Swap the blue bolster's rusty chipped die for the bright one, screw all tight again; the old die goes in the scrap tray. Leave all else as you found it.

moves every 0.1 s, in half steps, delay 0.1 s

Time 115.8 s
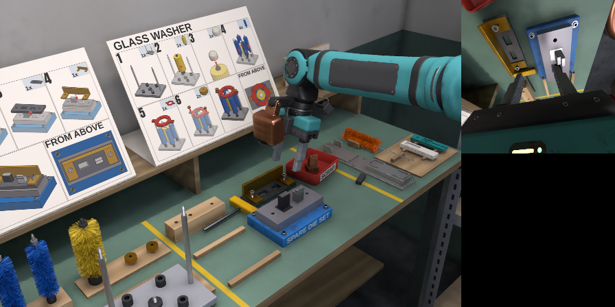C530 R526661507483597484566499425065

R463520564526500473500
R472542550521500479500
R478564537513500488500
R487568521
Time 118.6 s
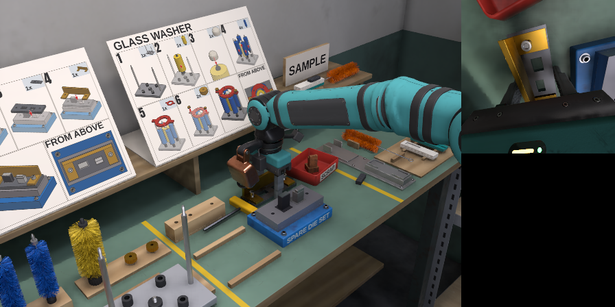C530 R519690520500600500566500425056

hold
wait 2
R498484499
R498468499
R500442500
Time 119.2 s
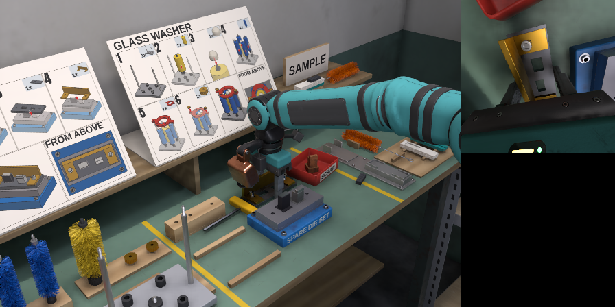C530 R519690520500600500566500425056

R503418497
R503390497
R504380490
R511386469
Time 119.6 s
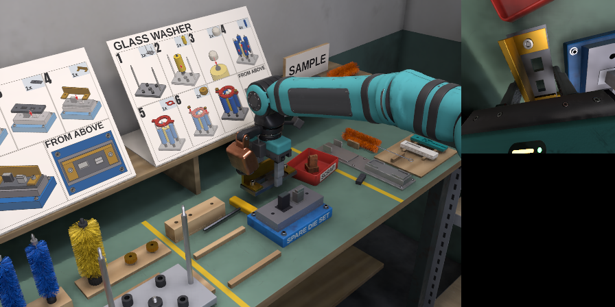C530 R519681520500600500566500425056

R520406443
R531436416
R535464398
R537484394
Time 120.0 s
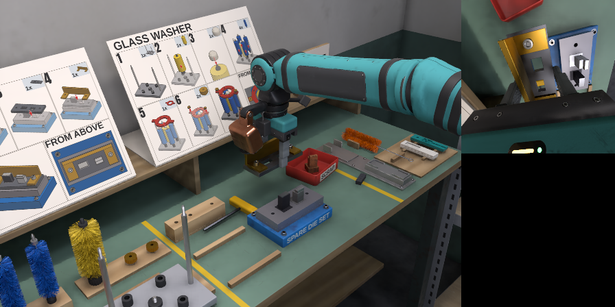C530 R522661511500600500566500425056

R534492400
R529502424
R519514448
R510526474
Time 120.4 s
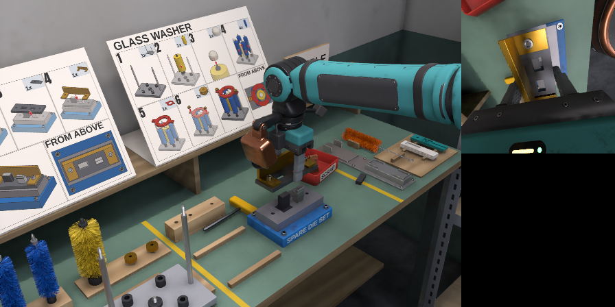C530 R528661493500600501566500425056

R505528488
R503516497
hold
hold
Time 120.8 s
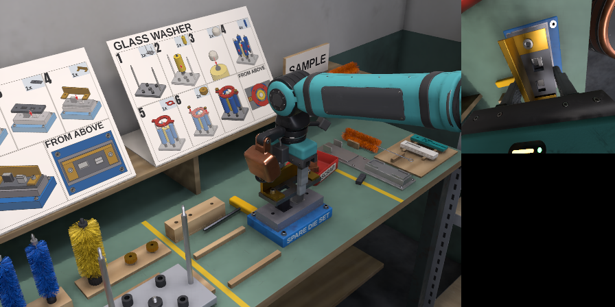C530 R529667490500600500566500425056

hold
hold
R501496498
R501502498
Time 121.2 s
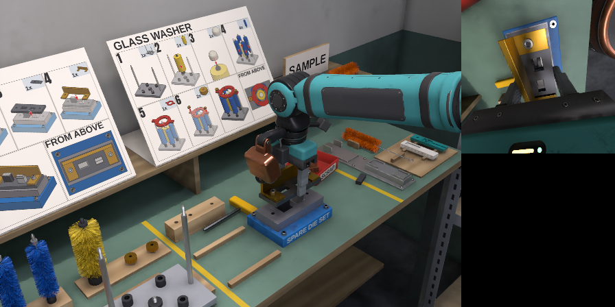C530 R529667490500600500566500425056

R501504498
R500504500
hold
hold
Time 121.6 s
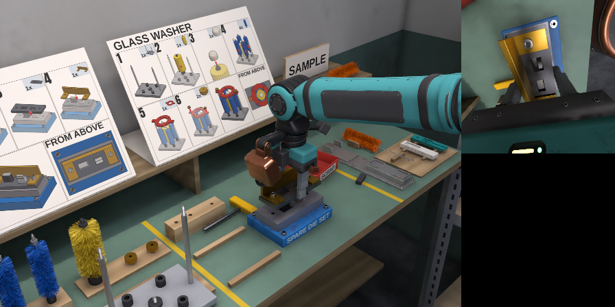C530 R529669490500600500566500425056

hold
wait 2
R501506498
R501520498
R501526498
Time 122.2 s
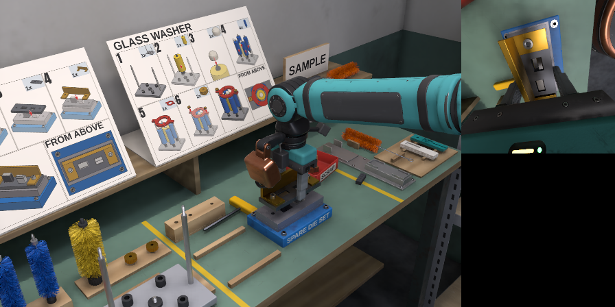C530 R529671490500600500566500425056

R501520498
R501512498
R501508498
R501502498
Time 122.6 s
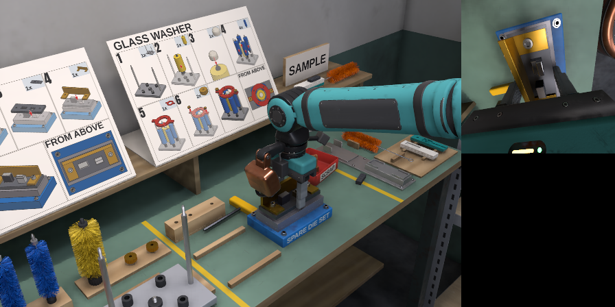C530 R529676490500600500566500425056

hold
hold
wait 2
R501498498500500500514
R501498498500500500512
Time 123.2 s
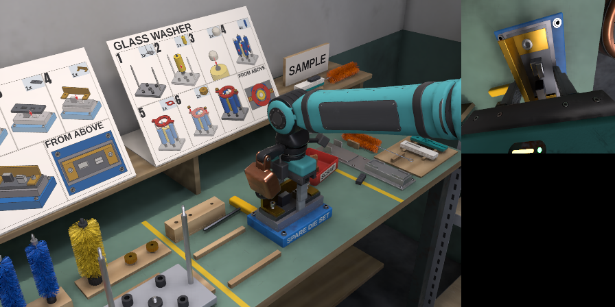C530 R529677490500600500566500425056

hold
hold
hold
hold
hold
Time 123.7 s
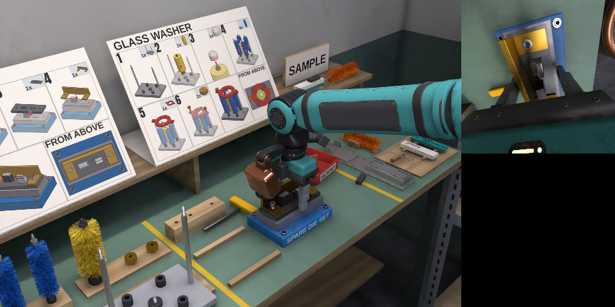C530 R529677490500600500566500425068

hold
R503498500
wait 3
R501474498
R501448498499500502497
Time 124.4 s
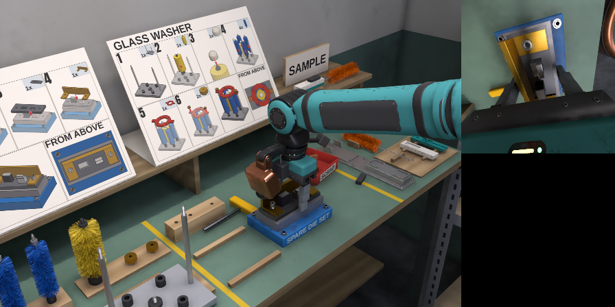C530 R529677490500600500566500425068

R498422499496500505500
R490416499491500511489
R468434509484500518500
R443464520479498524491
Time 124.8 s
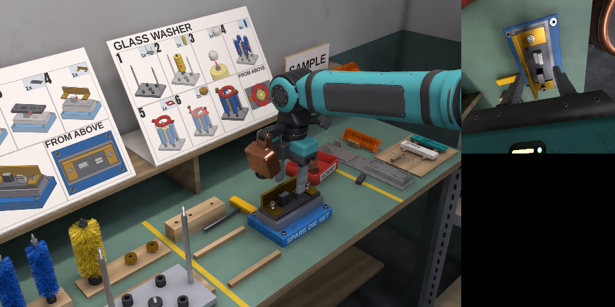C530 R528664490496600496566500425055

R421492530475498529500
R411506531474498530492
R414514531474498530500
R421522526473498530491
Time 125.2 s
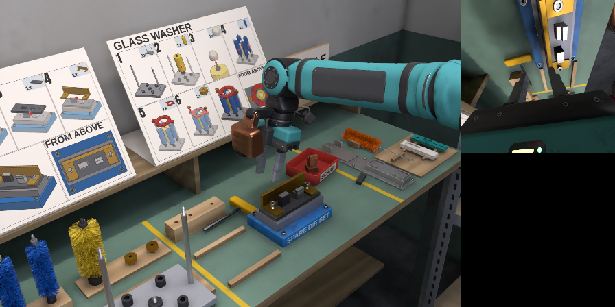C530 R514662495479596481567500425038

R433536521473498530500
R446546515473498530492
R461556510473498530500
R473562505476498529496
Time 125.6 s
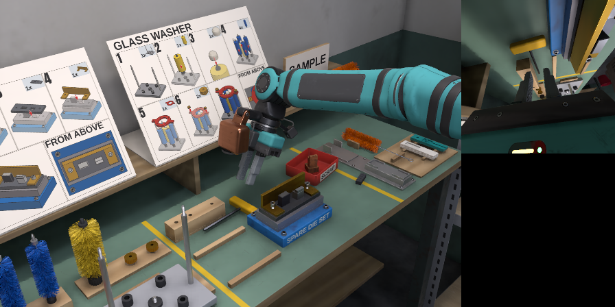C530 R503668499465588467568499426021

R485558502481498523500
R491546497486498517500
R498526496
R500510497496500504500
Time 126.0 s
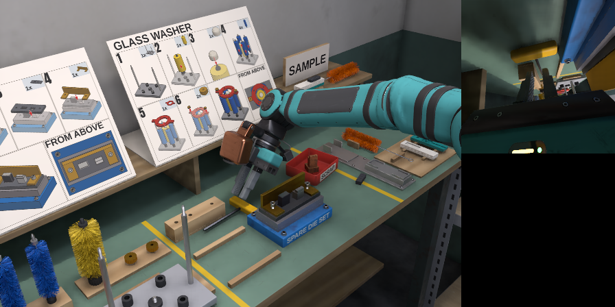C530 R499679500452575455569500428017

R501500499
hold
hold
R494512492
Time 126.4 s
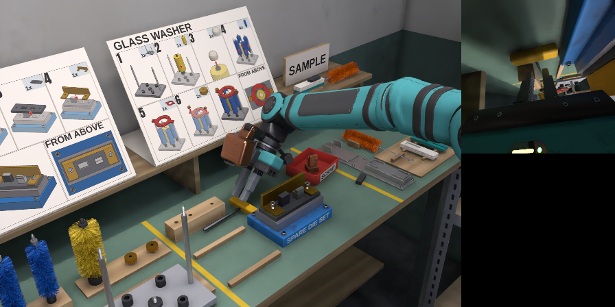C530 R499680499451574454569500428017

R487528485
R484534482
R488528486
R491520489
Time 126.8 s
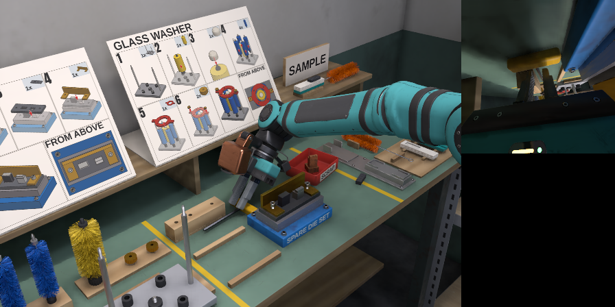C530 R497684498452574454569500428017

R493518490
hold
R498504496
hold
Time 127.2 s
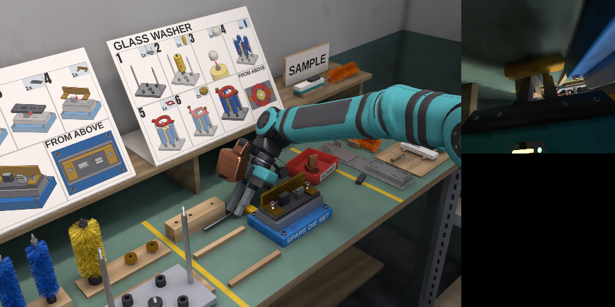C530 R495688496452574454569500428017

R500496497500500500483
hold
hold
hold
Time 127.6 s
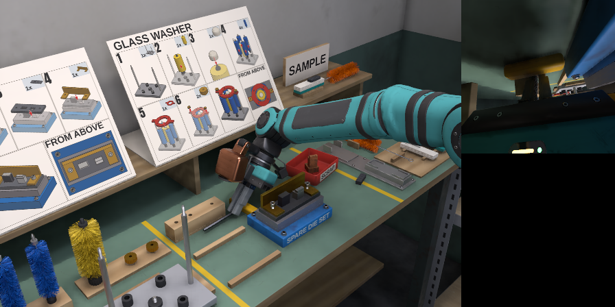C530 R495688496452574454569500428005

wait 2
R503482500
R501464499
R499442499503498500500
R496434496507496498500
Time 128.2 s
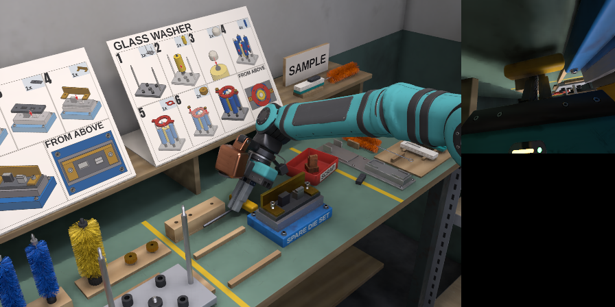C530 R495684496452574454569500428005

R494442497523486497500
R496458499538476495500
R494468497551468495500
R493470498554466495500
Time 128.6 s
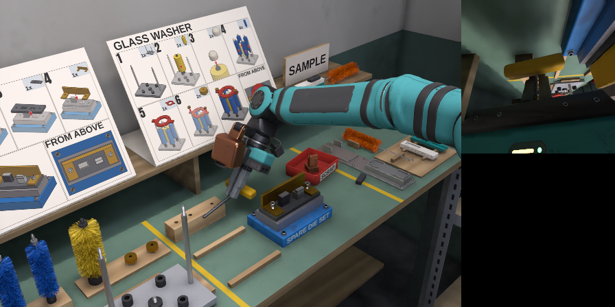C530 R494675496458582462576510436005

R492470499556466494500
R490470500556466493500
R488470500556466493500
R488468499555466493500
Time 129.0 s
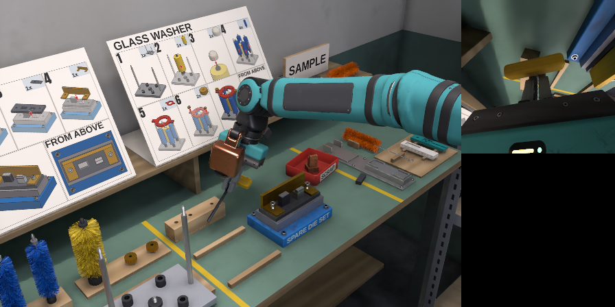C530 R492670496467593485589525461005

R487466499555464493500
R487466500556464491500
R488464501556466492500
R488464499556466493500
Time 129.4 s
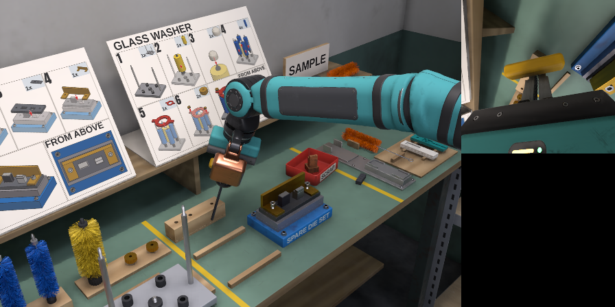C530 R490665496472595512596529493005

R486462501554466494500
R486464499554466494500
R484462498555466495500
R486462497556466493500
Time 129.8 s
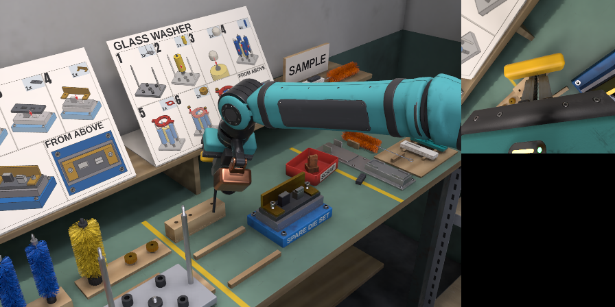C530 R487659496471589535595523519005

R484462498554466494500
R486468497551468495500
R488480497541474496500
R493492496529482497500
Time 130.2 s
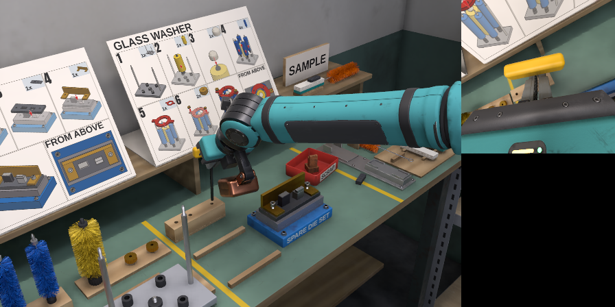C530 R483652496463572558588506548005

R497512498514492499500
R500522500
R503520499502500501500
hold
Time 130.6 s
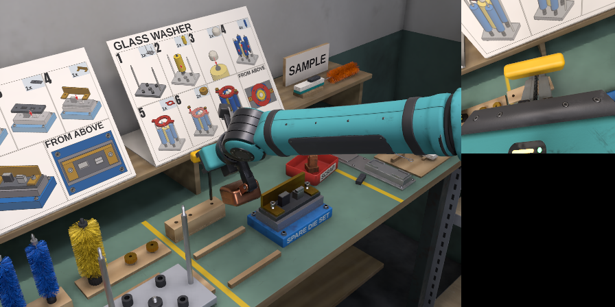C530 R482655496461567563585500553005

hold
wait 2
R502500501
R503506502
R503508502
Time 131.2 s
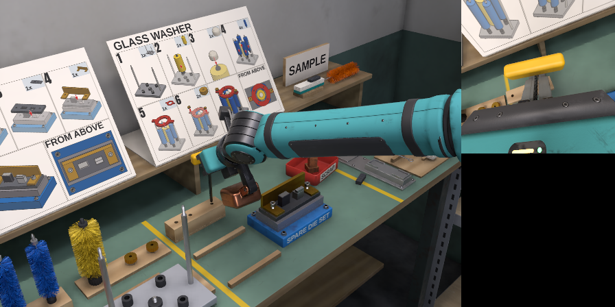C530 R482655496460567563585500553005

R503508499
R501508498
R501508498
R503504499
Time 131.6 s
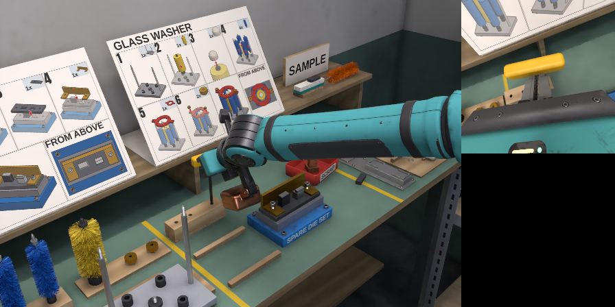C530 R483657496460567563585500553005

hold
hold
hold
R501510498
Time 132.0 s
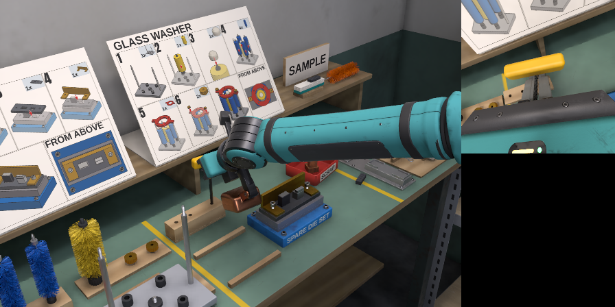C530 R483658496460567563585500553005

R501520498
R503526499
R503522499
R503518499
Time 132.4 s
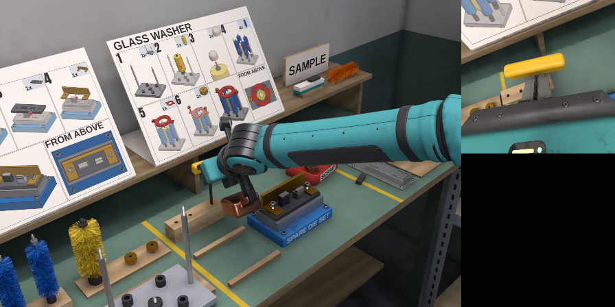C530 R482662496460567563585500553005

R503514499
R503508499
hold
hold
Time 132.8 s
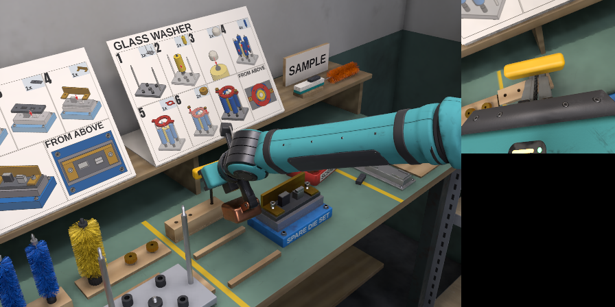C530 R483665496460567563585500553005

hold
hold
hold
R503494499
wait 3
R502498501500500500517
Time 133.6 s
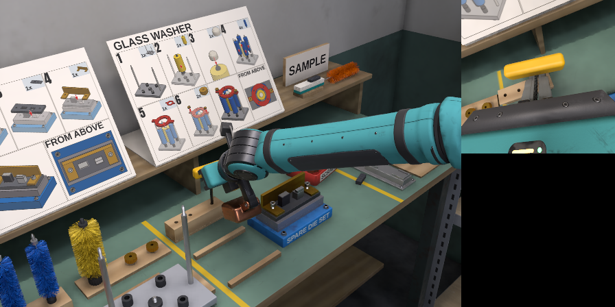C530 R483665496460567563585500553005

hold
hold
R501496498
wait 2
R503498499
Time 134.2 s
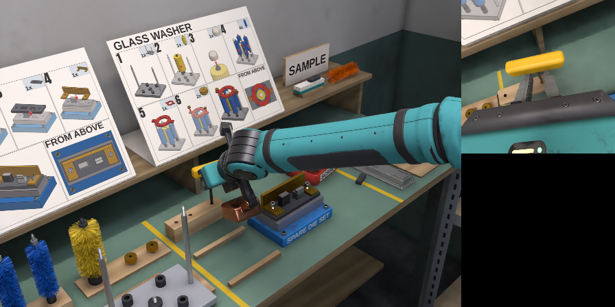C530 R483665496461567563585500553022

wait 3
R513494482497504501500
R524490465494508501503
R532486456486524503500
R530484462476538505504
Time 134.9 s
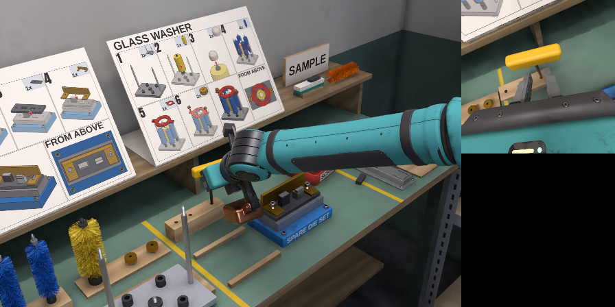C530 R485664492462568563587502550025

R525480470469550506500
R521474477468552508503
R516468484468554508500
R510462492467554508500
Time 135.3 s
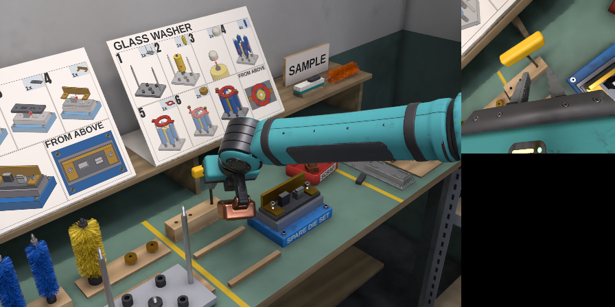C530 R489661487476577560596511525032

R504460499466554507500
R502460502465554508506
R498464506466554507500
R497468508467552506503
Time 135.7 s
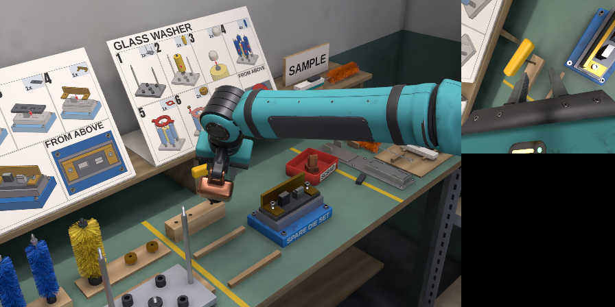C530 R490654487492589546597518483038

R492474512467552508500
R490480516466552507503
R487484521468554507500
R483490523467552507500
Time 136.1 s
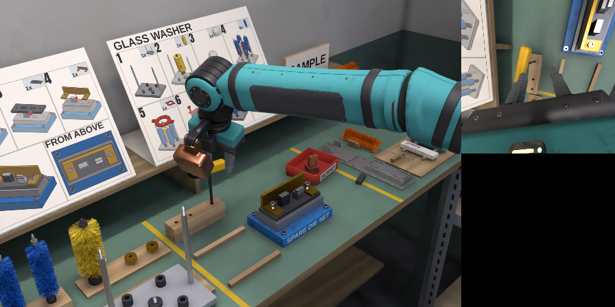C530 R488649489500596527584514448044

R481494525468552507500
R479498528470550507504
R481500524475542506500
R487500518480530504500
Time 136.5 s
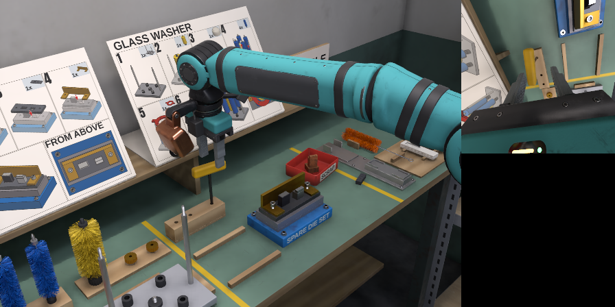C530 R485649493501600509565506424048

R494498508490516503500
R499496504
hold
R502498501500500500500
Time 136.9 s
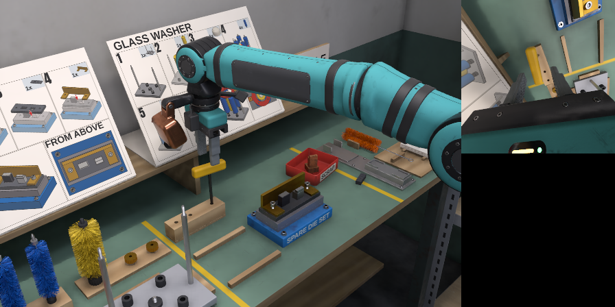C530 R483649496500600500553500415048

R503498499
R503502499500500500497
R503520499499500502500
R504542500498502503494
R504556500
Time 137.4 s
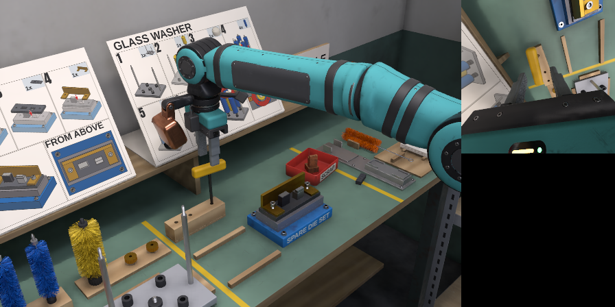C530 R483650496500600500553500415045

R504556500
R503548499499500502500
R503536499
R503520499
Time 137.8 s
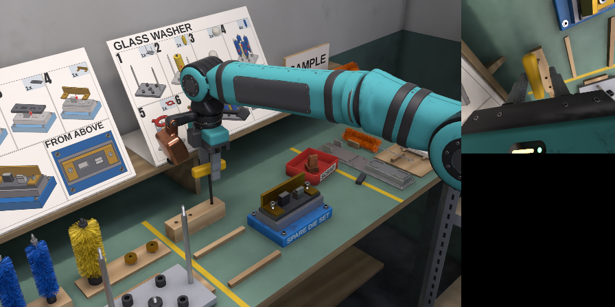C530 R483661496499600499552500415042

hold
hold
R503496499500500500460
R503496499500500500460
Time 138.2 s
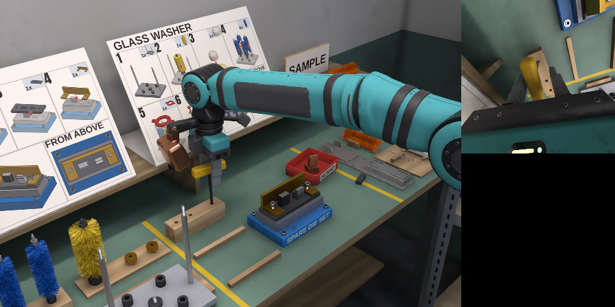C530 R483664496498600499552500415042

R503496499500500500467
hold
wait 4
R499470497503500499500
R499440497504500498500
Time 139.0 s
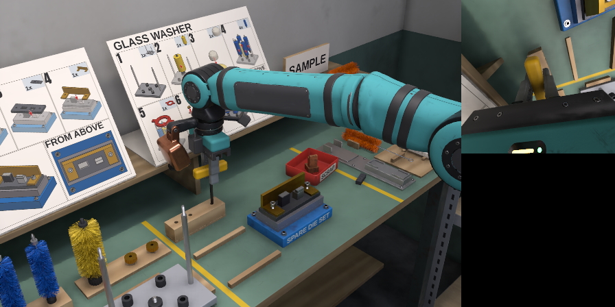C530 R483664496498600499552500415019

R499404497
R507388497501498498500
R525384490498482499500
R550392479498460499500
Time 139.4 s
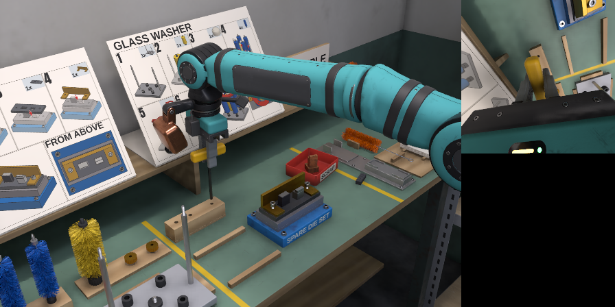C530 R483649496500600500553501415019

R579418468500436500500
R598444459500420500500
R610468453500412500500
R613480453500412500500
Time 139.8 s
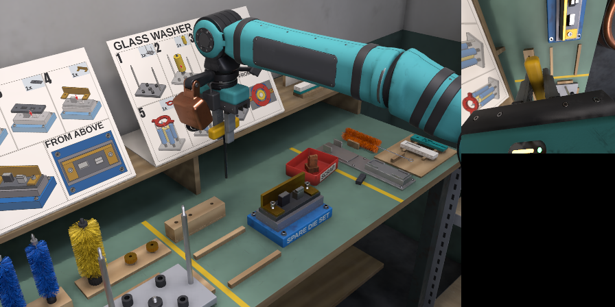C530 R493635491500600500575500433019

R604488456500422500500
R588496462499438498500
R562510474500462498500
R536524487
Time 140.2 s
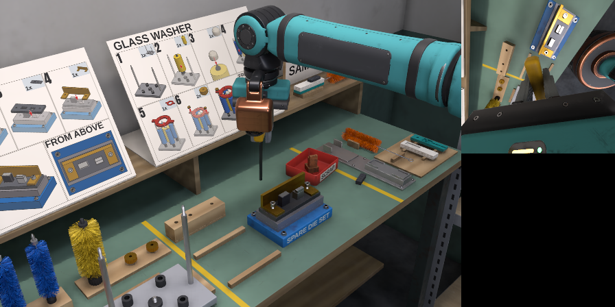C530 R514631482499600500599501486019

R515520493
hold
R502500498
hold
